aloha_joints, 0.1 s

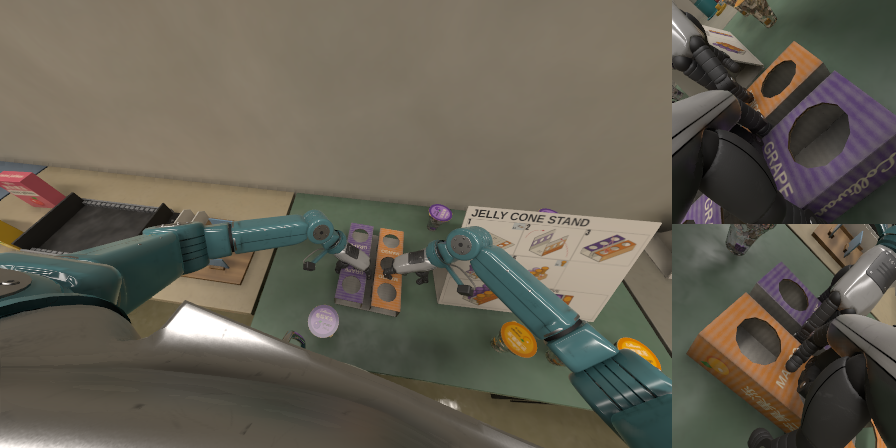R joints 41 24 -58 84 68 -69 -56, 409 -74 65, 2 -11 -99, -12 99 -11, 42, tips 15 8 118, 15 86 118, 6 44 74. L joints 40 31 -69 86 71 -47 -44, 394 66 34, 1 -1 -100, -12 99 -1, 55, tips 15 1 125, 16 -90 127, 6 -47 67. Torso joints 398. Base. Head 19 53. Camera 107 24 666, 56 20 -80, 33 -94 0
[0.702, 0.537, -1.202, 1.509, 1.245, -0.820, -0.765, 0.57, 0.015, 0.001, 0.125, 0.016, -0.090, 0.127, 0.006, -0.047, 0.067, 0.716, 0.421, -1.014, 1.459, 1.188, -1.201, -0.971, 0.44, 0.015, 0.008, 0.118, 0.015, 0.086, 0.118, 0.006, 0.044, 0.074, 0.398, 0.000, 0.000, 0.000, 0.338, 0.932]

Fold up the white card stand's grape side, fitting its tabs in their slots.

[0.702, 0.522, -1.209, 1.475, 1.251, -0.825, -0.780, 0.58, 0.015, 0.002, 0.125, 0.016, -0.091, 0.127, 0.006, -0.047, 0.068, 0.718, 0.409, -1.030, 1.437, 1.165, -1.202, -0.965, 0.49, 0.015, 0.008, 0.118, 0.014, 0.095, 0.120, 0.006, 0.044, 0.075, 0.397, 0.000, 0.000, 0.000, 0.338, 0.932]
